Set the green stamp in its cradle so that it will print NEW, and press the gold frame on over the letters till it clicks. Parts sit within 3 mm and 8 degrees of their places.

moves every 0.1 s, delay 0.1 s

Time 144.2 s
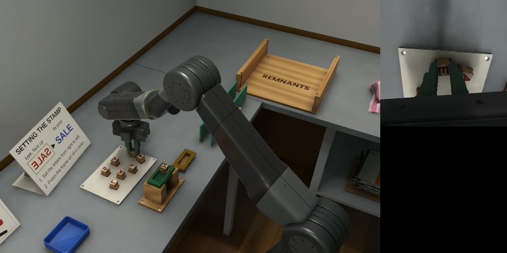C540 R455743505500600500595500468017e502631445

R502476498
R508465488500501500500
R515461478500502500500
R520462469500503500500
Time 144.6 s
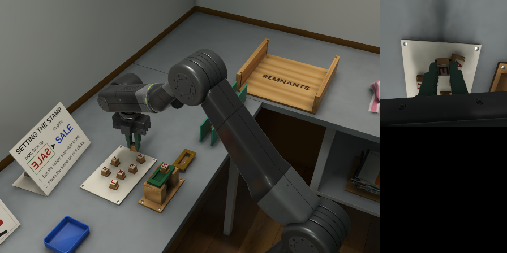C540 R458730500500600500594500466017e508621439

R524468464500505500500
R526473462500506500500
R527477460500506499500
R528482458500506499500
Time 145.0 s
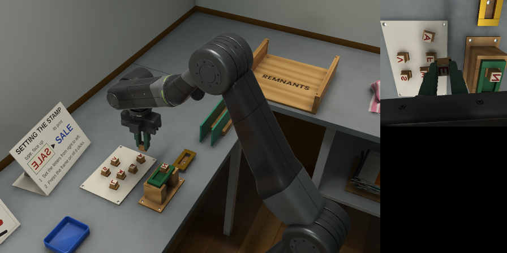C540 R468717484500600501591500459017e519606426

R528489458500506500500
R525502461499504500500
R521514468499502499500
R513520482
